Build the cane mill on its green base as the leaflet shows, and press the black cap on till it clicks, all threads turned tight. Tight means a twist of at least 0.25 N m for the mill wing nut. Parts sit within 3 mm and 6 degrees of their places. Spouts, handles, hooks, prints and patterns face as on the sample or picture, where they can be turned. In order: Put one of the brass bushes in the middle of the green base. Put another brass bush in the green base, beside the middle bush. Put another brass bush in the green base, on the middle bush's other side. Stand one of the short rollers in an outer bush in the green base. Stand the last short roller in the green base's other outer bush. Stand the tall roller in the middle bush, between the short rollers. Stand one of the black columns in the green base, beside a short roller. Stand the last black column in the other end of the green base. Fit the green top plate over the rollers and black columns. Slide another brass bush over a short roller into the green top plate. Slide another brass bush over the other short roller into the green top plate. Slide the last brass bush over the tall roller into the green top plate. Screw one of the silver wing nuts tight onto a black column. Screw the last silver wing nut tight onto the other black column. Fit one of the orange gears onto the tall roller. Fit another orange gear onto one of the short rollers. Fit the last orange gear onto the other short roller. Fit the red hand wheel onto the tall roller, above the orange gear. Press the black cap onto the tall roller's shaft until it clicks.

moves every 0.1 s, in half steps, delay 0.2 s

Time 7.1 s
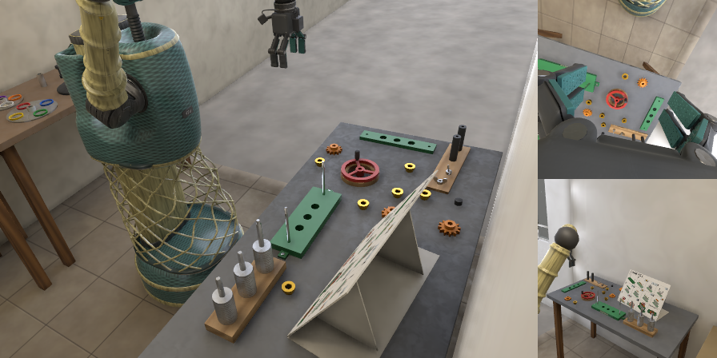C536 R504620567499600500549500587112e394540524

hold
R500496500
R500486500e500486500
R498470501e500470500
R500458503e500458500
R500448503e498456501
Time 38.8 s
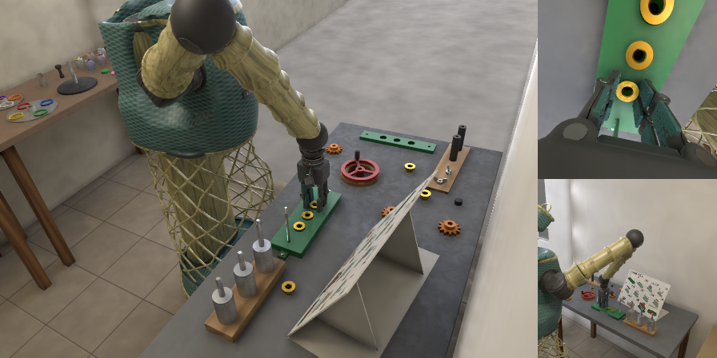C536 R514704498500600501414500551031e466551444

R500502500500500500514
R500500500
hold
hold
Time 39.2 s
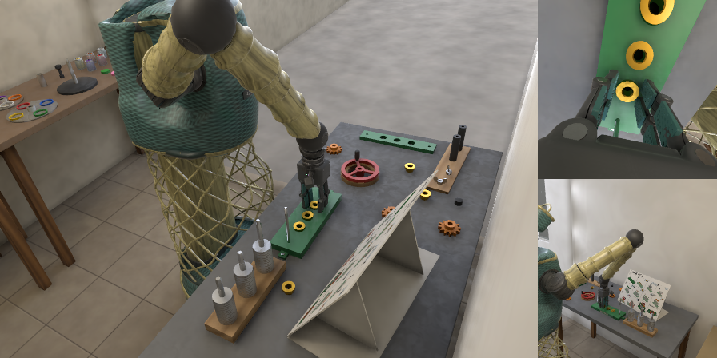C536 R514705498500600501414500552045e466551444

hold
hold
R500474500e477488498
R497446497e453470497
R487420485e422456494
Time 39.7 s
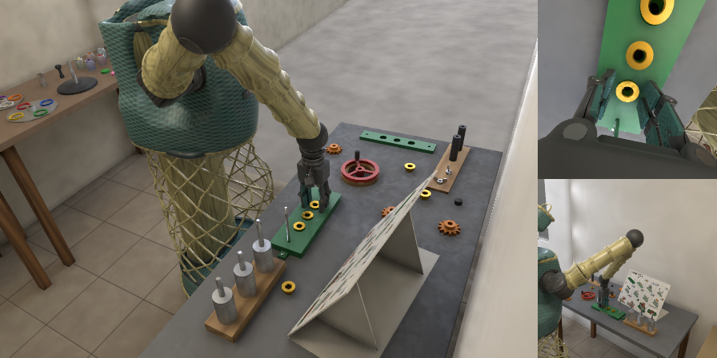C536 R514704498500600501414499551045e465550443

R479408471500500500523e396454490
R470408454e375462484
R461416444e364476480
R457424435500502503500e360488478
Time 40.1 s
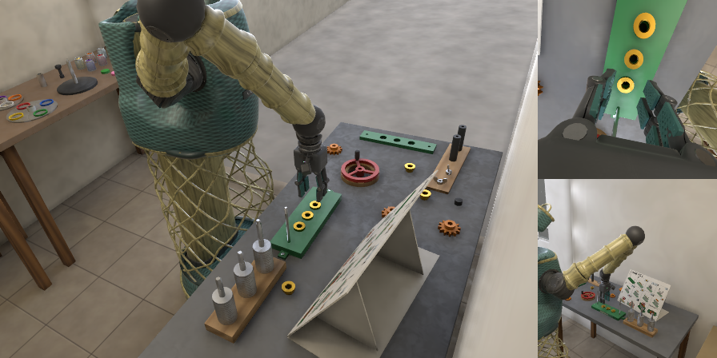C536 R511687494500600501414500551059e443540441

R453430427e358500482
R449436423498502501500e358508485
R448442421e362516489
R445448418498502501500e367526493
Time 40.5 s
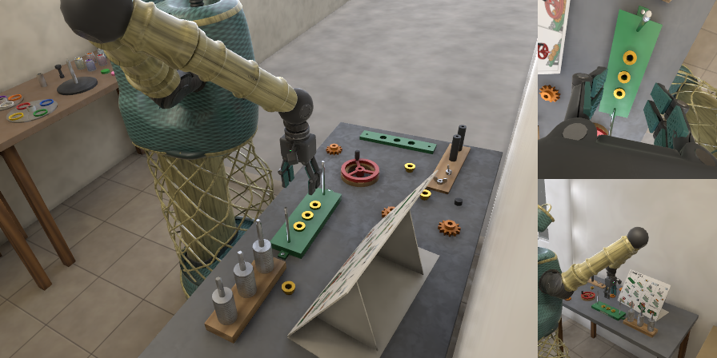C536 R502671479500600501414500552068e412540437

R446454415e372534496
R443460412e381540500
R444466416e393542502
R459478438498502501500e427532503
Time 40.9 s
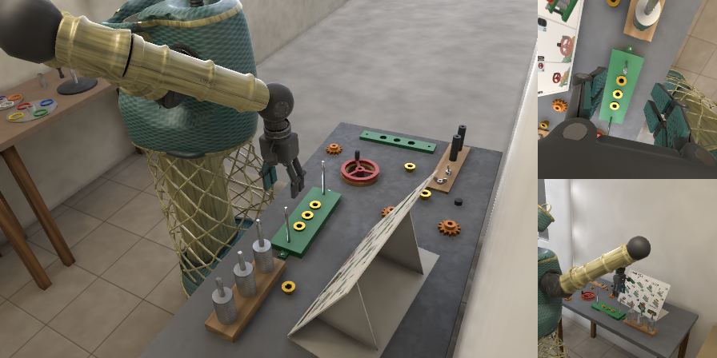C536 R490660462501600501415500552068e383548435

R474488459e459528500
R483494470e464546488
R484494474e460586473
R481496474e455620464
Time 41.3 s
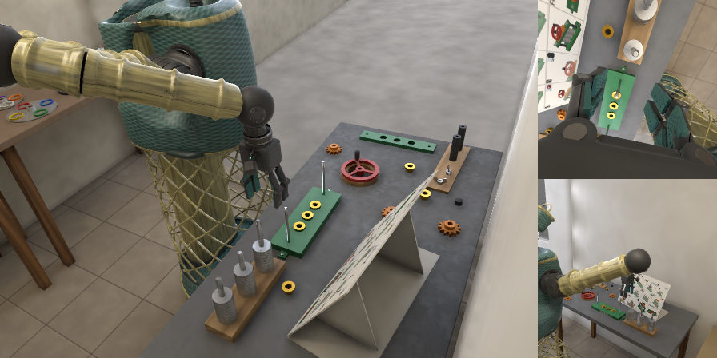C536 R483656450501600501415500553068e369558435

R482496471e456624469
R481496471e464614478
R476496465e463622484
R472498456e464636488
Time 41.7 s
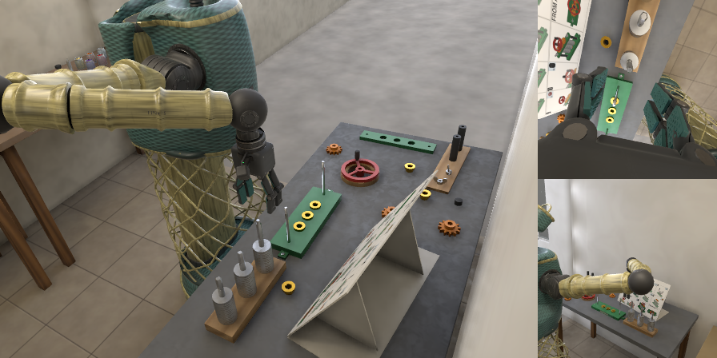C536 R479655443501600501415500553068e359583428

R468502451498502501500e471632496
R464514444
R460530439e475626510
R461544444e473594517
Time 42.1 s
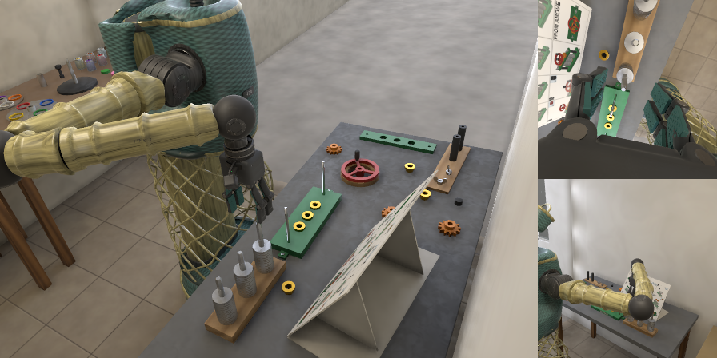C536 R472654434501600500416501554068e352614427

R470556457e476554518
R481554474e485526513
R495528491
R500506500
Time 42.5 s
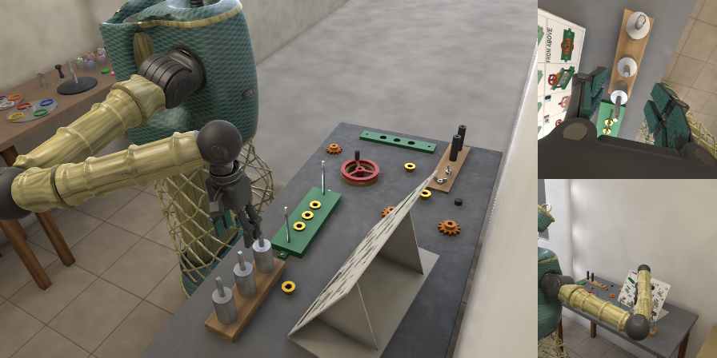C536 R466664423501600501416500554068e347627430

hold
hold
hold
R505514496
